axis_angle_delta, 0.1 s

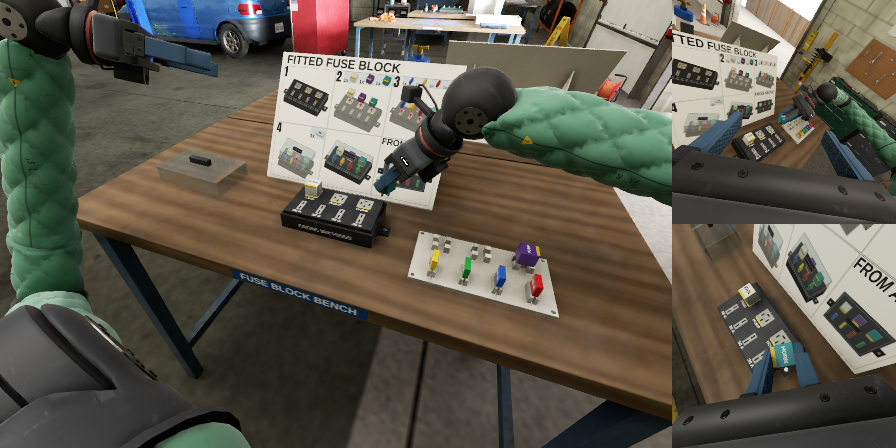R 594 240 110, 12 58 -80, 98 -19 0, 27. L 442 483 305, 67 -69 -28, -62 -73 28, 110. Camera 131 52 407, 65 42 -63, 55 -84 0

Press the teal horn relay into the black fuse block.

right position: 0.0 1.9 -0.5; rotation: 0.04 0.04 1.00 9.0; gripper: 0.0
left position: 0.0 0.0 0.0; rotation: 0.48 -0.87 -0.13 0.1
